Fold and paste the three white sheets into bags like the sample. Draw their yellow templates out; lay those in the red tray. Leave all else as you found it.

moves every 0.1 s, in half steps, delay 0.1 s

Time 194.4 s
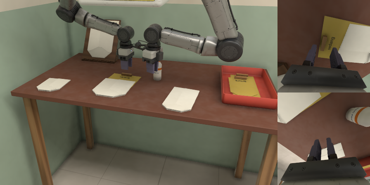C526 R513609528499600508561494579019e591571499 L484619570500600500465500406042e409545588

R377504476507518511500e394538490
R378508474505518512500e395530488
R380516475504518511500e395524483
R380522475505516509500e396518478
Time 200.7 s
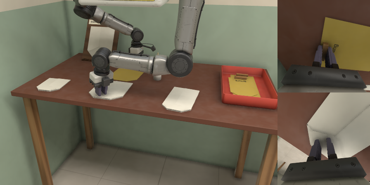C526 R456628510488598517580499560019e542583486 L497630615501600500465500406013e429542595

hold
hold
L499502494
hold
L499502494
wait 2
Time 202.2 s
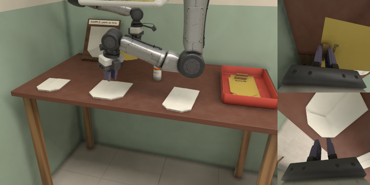C526 R472606502488598515576499565019e552583484 L498597614500600500467500406013e421528602

R609522448499490494500e617474472 L538406470500458500500
R594540456498492496500e606470476 L553434458500454500500
R564546470e572478482 L552466460498468499500
R531540484e539486491 L540488471497486500500
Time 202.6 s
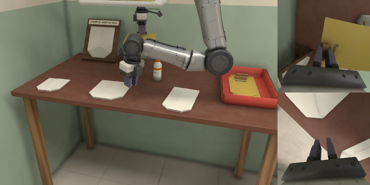C526 R493611492491599514572497569019e576578478 L507579607500600500496501400013e424522605

R507524495 L517500486499496502500
hold
R500502500 L500500500
hold
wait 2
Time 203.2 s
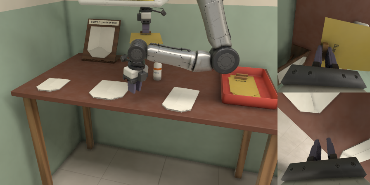C526 R495616491491599513572497569019e580576477 L510579604500600500499500400013e429523605

hold
L500500503
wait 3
B500497497
B500489488
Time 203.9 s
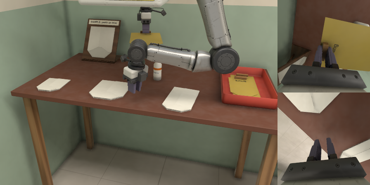C526 R495616491491599513572497569019e580576477 L510579605500600500499500400013e429523605

B500477474
B500465459
B500453447
B502444438
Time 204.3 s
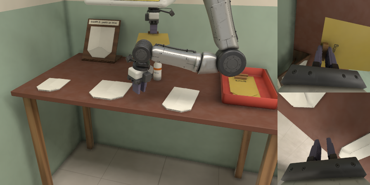C526 R500616489491599514575497566019e587576468 L521579602500600500494500400013e445523607

R503500497 B506439431
B509436427
B512435426
B515438428
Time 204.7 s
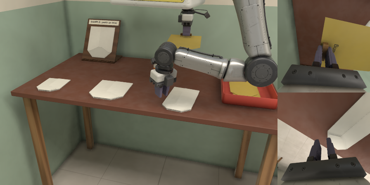C526 R523616481494599515586497551019e605576444 L565579588500600500475500403013e493523607

B518444433
B518451441
B516460452
B513472464
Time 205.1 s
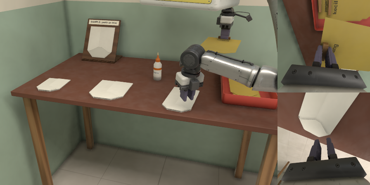C526 R550616471498599516595497530019e620576421 L615578566500600500454500411013e542523603

B509483477
hold
hold
hold
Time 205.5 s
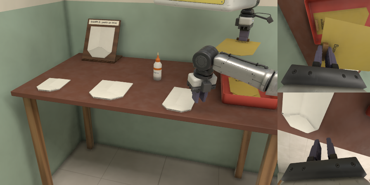C526 R559616468499599516597497523019e625576412 L631579558500600500448500415013e561523600

hold
hold
hold
hold
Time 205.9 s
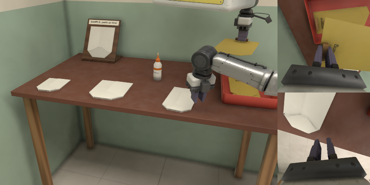C526 R558616468499599516597497523019e624576413 L629579558500600500448500415013e560523600

hold
L503500497
L509508476500496500500
L516524456500490500500
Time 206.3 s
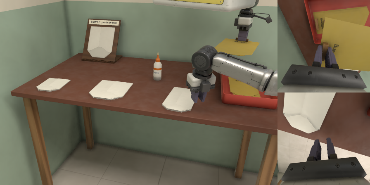C526 R558616468499599516597497523019e624576413 L630579558500600500448500415013e560523600

L521566447500480500500
L518604453500470500500
L512624463500468500500
L509618474500472500500
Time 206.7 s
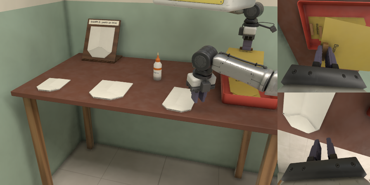C526 R558616468499599516597497523019e624576413 L634591549500600500460500408013e566532592

L506592484498482499500
L504560493498492499500e504524477
L501528498
L502508501
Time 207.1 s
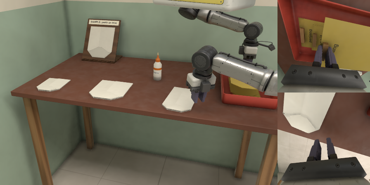C526 R558616468499599516597497523019e624576413 L635610545500600500473500404013e567542584

hold
hold
L499526502
L496554505500500503500
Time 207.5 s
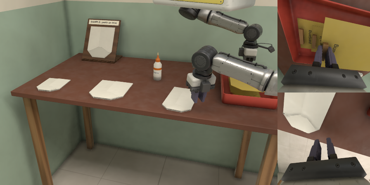C526 R558616468499599516597497523019e624576413 L635612545500600500473500404013e567542583

L493566502500502503500
L494558501
L499542502
L502526501500500500511
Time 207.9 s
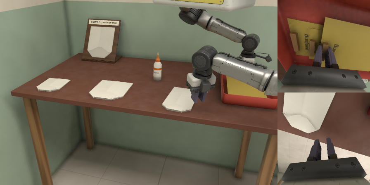C526 R558616468499599516597497523019e624576413 L634624545498600500473500404013e567547579

L500510500
L500502500
L500500500
hold
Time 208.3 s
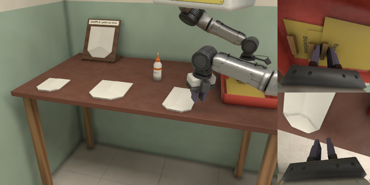C526 R558616468499599516597497523019e624576413 L634627545498600500473500404024e567548577

hold
hold
R500474500 L500474500
R500450500500500500540 L500446500500500500540
R499444502500500500540 L502414501500500500540e499462538
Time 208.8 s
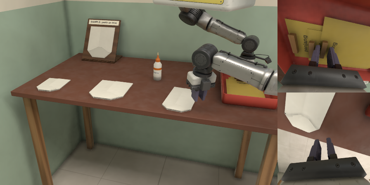C526 R558612468499599516597497523019e624576413 L634624545499600500473500404024e567548578

R500454500500500500540 L500402503500500500540e502456541
R500472500500500500540 L499416502500500500540e503462531
R500490500500500500540 L500446500500500500540
R500500500500500500540 L500476497500500500540
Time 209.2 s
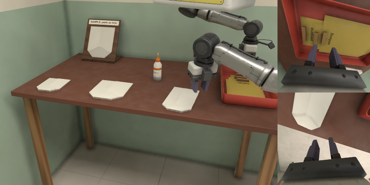C526 R558604468499599516597497523034e623577413 L634606545499600500473500404042e567540586

R500502500500500500540 L500492500500500500540
R500502500500500500540 L500500500500500500539
R500500500500500500537 L500500500
hold
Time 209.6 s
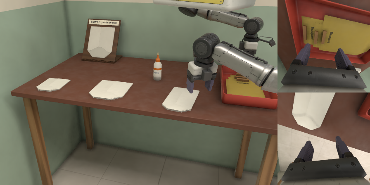C526 R558604468499599516597497523070e623576413 L634604545499600500473500404078e567539587

hold
hold
hold
hold
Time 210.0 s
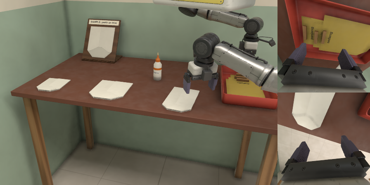C526 R558604468499599516597497523094e623576413 L634604545499600500473500404094e567539587

hold
hold
hold
hold
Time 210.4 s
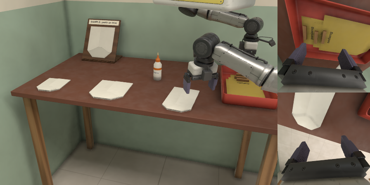C526 R558604468499599516597497523094e623576413 L634604545499600500473500404094e567539587

hold
hold
hold
hold
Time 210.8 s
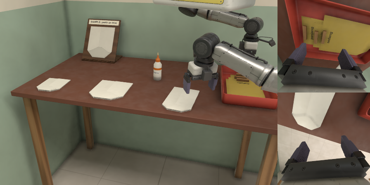C526 R558604468499599516597497523094e623576413 L634604545499600500473500404094e567539587

done
